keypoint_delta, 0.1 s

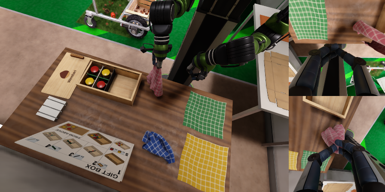R 99 525 422, 2 99 14, -15 -14 98, 0, tips 0 -5 145, 12 4 146, -12 4 147. L 280 525 357, 5 100 8, -91 1 41, 0, tips 0 4 144, 12 -4 146, -12 -5 146. Base. Camera 813, 6 91 41, 100 -7 0

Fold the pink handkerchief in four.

R500500500t500515492i500488495m500487494 L500500500t500499500i500501499m500501500 B500500500
